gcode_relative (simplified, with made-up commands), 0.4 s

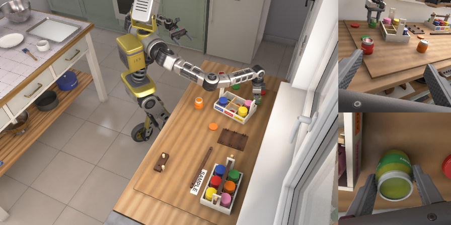R 484 -573 57, 11 -11 -99, 72 69 0, 51. L 335 7 204, 3 -99 -17, -100 -3 -1, 90. Base. Camera -582 -1406 1328, 32 59 -74, 86 -51 -4

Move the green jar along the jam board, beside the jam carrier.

T1 G91 G1 X-0.2 Y-0.1 Z-0.8 A0.0 B0.0 C0.0 S66.1
